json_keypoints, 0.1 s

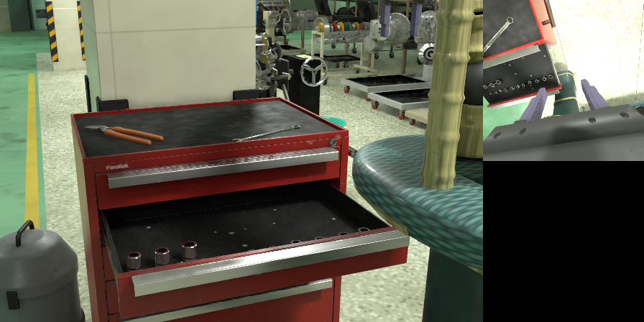R 457 -121 474, 0 0 -100, -5 -100 0, 66. Camera -692 673 605, 90 -31 -31, -33 -94 -1
{"arm": {"points": [456.4, -120.5, 594.2, 459.2, -77.8, 474.0, 454.8, -164.0, 474.3]}}

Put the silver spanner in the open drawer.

{"arm": {"points": [470.9, -85.0, 573.8, 477.6, -61.9, 453.7, 469.1, -110.5, 454.0]}}
